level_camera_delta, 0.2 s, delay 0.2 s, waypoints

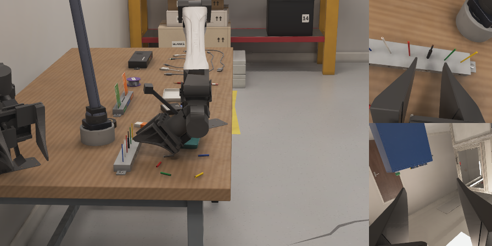R -350 511 1241, 54 28 -79, 83 -4 55, 75. L -137 577 1572, -77 62 11, 13 -1 99, 39. Camera 636, -1 33 94, 100 2 0

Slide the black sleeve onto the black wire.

R500500500 L549459486499500502507
